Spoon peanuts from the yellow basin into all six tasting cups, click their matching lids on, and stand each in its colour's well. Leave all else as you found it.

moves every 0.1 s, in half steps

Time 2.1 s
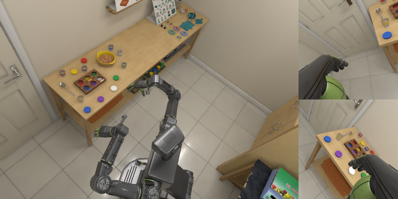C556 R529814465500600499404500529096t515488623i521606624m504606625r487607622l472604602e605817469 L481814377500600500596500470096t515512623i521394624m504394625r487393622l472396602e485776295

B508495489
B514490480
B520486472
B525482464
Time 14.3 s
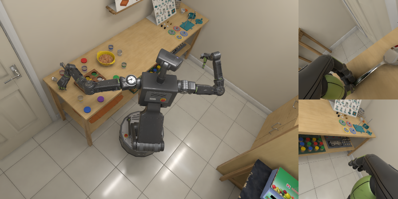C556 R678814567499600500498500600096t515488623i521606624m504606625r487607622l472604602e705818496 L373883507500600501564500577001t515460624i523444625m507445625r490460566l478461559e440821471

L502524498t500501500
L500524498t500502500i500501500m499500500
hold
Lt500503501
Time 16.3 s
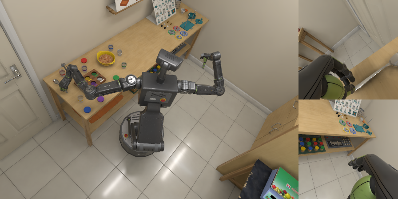C556 R678814567499600500498500600096t515488623i521606624m504606625r487607622l472604602e705818496 L378876500501600500563499577002t515462624i523445625m506445625r490460565l479461559e443821460

L500480502l500500501
L500456502e503504496
L502442500e500500498
L502442500
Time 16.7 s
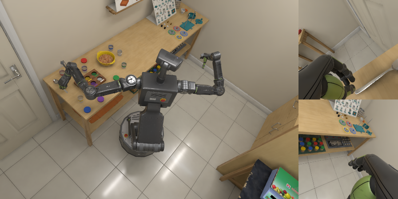C556 R678814567499600500498500600096t515488623i521606624m504606625r487607622l472604602e705818496 L378867500501600500563499577002t515462624i523445625m506445625r490460566l479461559e443821460

L502460502
L501482504
hold
hold
hold
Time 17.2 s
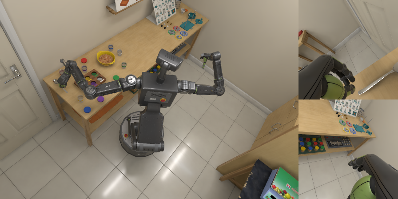C556 R678814567499600500498500600096t515488623i521606624m504606625r487607622l472604602e705818496 L378864500501600500563499577002t515462624i523445625m506445625r490460566l479461559e443820460

B495504494
B484512481
B472521465
L493504491 B464528455
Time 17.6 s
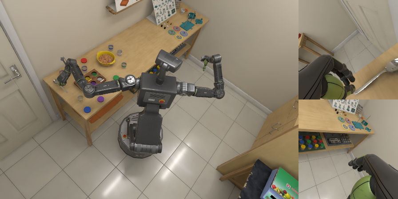C556 R679815561499600499502501600096t515488623i521606624m504606625r487607622l472604602e701818483 L377863504500600500566500575002t515462624i523445625m506445625r490460566l479461559e438820461

B461531453
B465527458
B475519470
B489509486
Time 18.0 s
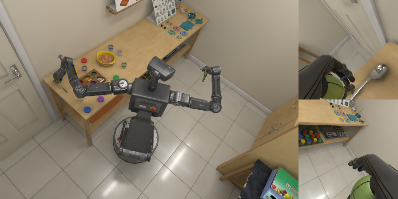C556 R673813525500600501516499599096t515488623i521606624m504606625r487607622l472604602e689817452 L367865512501600501576499565002t515462624i523445625m506445625r490460566l479461559e425820463

hold
hold
hold
hold
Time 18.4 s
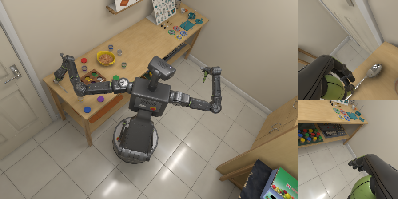C556 R675815528499600499517501599096t515488623i521606624m504606625r487607622l472604602e689818452 L369863515500600500576500564002t515462625i523445625m506445625r490460566l479461559e424820463

hold
hold
hold
hold
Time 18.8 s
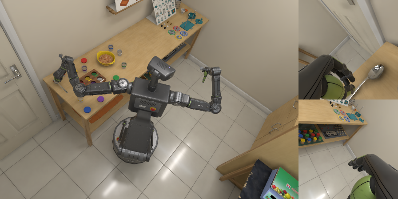C556 R674814526499600500516500599096t515488623i521606624m504606625r487607622l472604602e689818451 L368864514501600500576499565002t515462624i523445625m506445625r490460566l479461559e424820463

L485506504502494498500t500505500i500495500m500495500
L465516505505488495500t500513500i500487500m500486500
L448524509507484493500
L440528512509480493500
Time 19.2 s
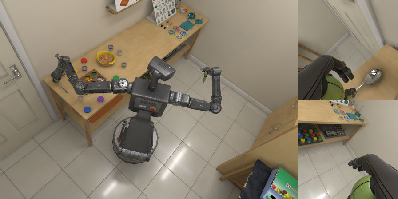C556 R674814526499600500516500599096t515488623i521606624m504606625r487607622l472604602e689818451 L361867515504600504571494570023t515472625i523434625m506434625r490460566l479461559e423819469

L444526509509482493500
R502500502 L459518507507486495500
L479508505
hold
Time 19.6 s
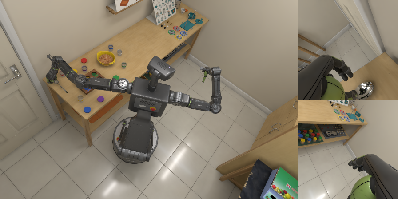C556 R674814526499600500516500599096t515488623i521606624m504606625r487607622l472604602e689818451 L352872517508599509563488577028t515475624i523432625m506431625r490460566l479461559e423818481

hold
hold
L500498500
hold
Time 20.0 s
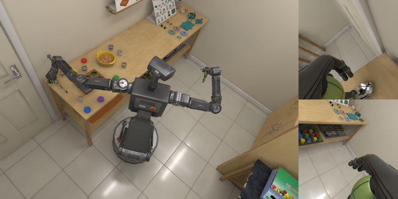C556 R674814526499600500516500599096t515488623i521606624m504606625r487607622l472604602e689818451 L352872517508599509563488577028t515475624i523432625m506431625r490460566l479461559e423818481

L500508502
L497526506500504500500
L497542508
L497548508500504500500
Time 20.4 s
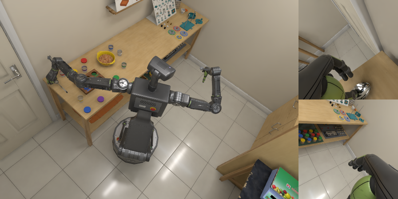C556 R674814526499600500516500599096t515488623i521606624m504606625r487607622l472604602e689818451 L351877517508599509565488575028t515475624i523432625m506431625r490460566l479461559e423818483

L497542506
L500534502
L502522500
Li501498501
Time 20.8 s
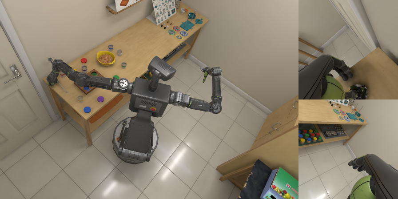C556 R675814526499600500516500599096t515488623i521606624m504606625r487607622l472604602e689818452 L351883518507599509566489575028t515475624i523432625m506432625r490460566l479461559e423817486

Lm501499501
Lt500501500
Li500498501
L503514504t500495500i500502501m500504501
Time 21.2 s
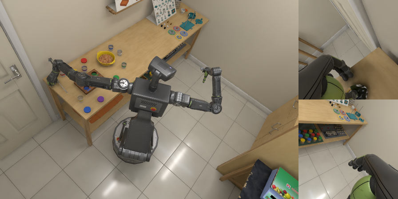C556 R675814526499600500516500599096t515488623i521606624m504606625r487607622l472604602e689817451 L351883518507599509565489575028t515475624i524433625m506432625r490460566l479461559e423817486

L507502511t500496501i500502501
L510496513t500495500i500503500m500505500
L512498514t500495500i500506500m500506500
L509498507t500494500i500505500m500506500
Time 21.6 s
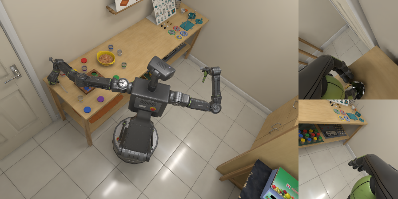C556 R674814526499600500516500599096t515488623i521606624m504606625r487607622l472604602e689818451 L352883520508599509565489575019t515470625i524436625m507438625r490460566l479461559e423817485

Li500504500m500505500
L504498503t500495500i500505500m500506500
Lt500494500i500505500m500506500
Lt500494500i500505500m500506500
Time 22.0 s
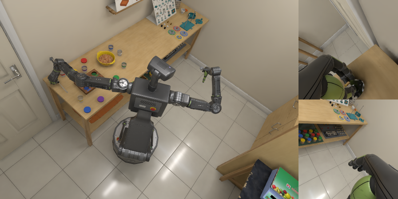C556 R674814526499600500517500599096t515488623i521606624m504606625r487607622l472604602e689818451 L353882520508599509565488575008t515466625i524442626m507444626r490460566l479461559e423817485

Lt500493499i500506500m500500499
Lt500492499i500506500
Lt500490497i499503499m499506497
Lt502479492i497508496m499513495r500499498l500500498
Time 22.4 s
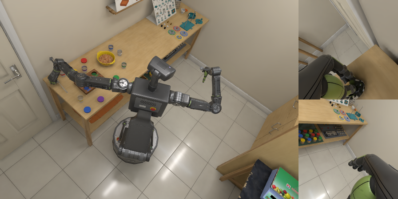C556 R674814526499600500516500599096t515488623i521606624m504606625r487607622l472604602e689818451 L353882520508599509565488575004t515463626i525445627m507443626r490460566l479461559e423817485

Lt503468485i496514493m498518492r500500497
Lt504466483i497515493m498518491l501500497
Lt504471486i497513494m497516491r500500497
Lt504472486m495517491r500500497l501499498
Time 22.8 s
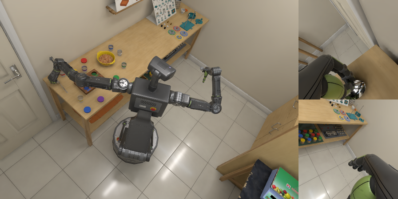C556 R675814526499600500516500599096t515488623i521606624m504606625r487607622l472604602e689818451 L353881520508599509565487575000t515458624i524447625m509447626r490460563l479461557e423817485

L498492500t504471485i496514494m497517490l500499498
L500466500i497514493m498518490r500500497l500500498
L503434504i498514493l500500498
L511406510500504500500
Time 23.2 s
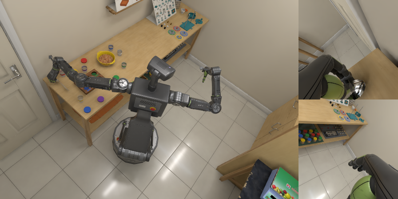C556 R674814526499600500516500599096t515488623i521606624m504606625r487607622l472604602e689818451 L353875520508599509565488575000t514458624i522446625m505448626r491460559l479460554e423817483

L531416524499510496500m500515491r499499498l500499498
L560450548495518491500e502502498
L578480567493526489500e501506504
L583496572496528487500r500499499l500499499
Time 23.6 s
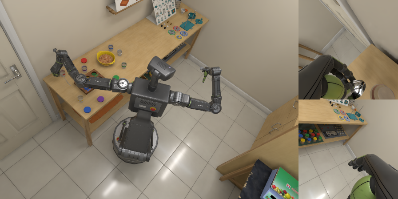C556 R674814526499600500516500599096t515488623i521606624m504606625r487607622l472604602e689818451 L361863527513599506572486568000t515458624i524447625m504448626r490459557l479459552e423817482

L585500572496528487500
L585500572496526487500
L585500572494526487500r500499499
L585500572496528485500t503471485m501516490
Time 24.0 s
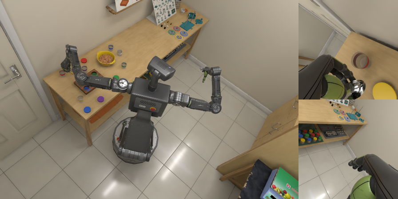C556 R674814526499600500516500599096t515488623i521606624m504606625r487607622l472604602e689817451 L380863542522598499583482553000t515457624i524447625m504448626r490458557l478458551e423816487

L584500570496528485500
L584500570496526487500
L584500570496526487500
L585500572496526485500
